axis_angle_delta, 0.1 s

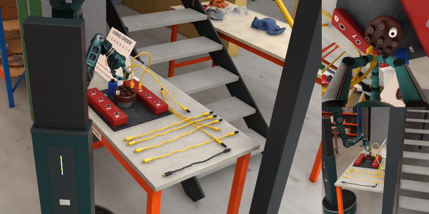R 426 -204 1028, 26 -35 -90, 60 79 -13, 10, tips 0 -15 151, 10 6 151, -12 7 151. Base. Camera -1489 -390 1952, 87 -1 -50, 2 -100 6

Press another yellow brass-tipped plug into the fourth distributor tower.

position: 2.2 -0.4 -1.1; rotation: -0.91 -0.29 -0.30 4.9; gripper: 1.6; thumb: -0.1 2.5 -1.6; index: -2.5 -1.6 -2.0; middle: 2.7 -2.1 -2.3
base: 0.0 0.0 0.0
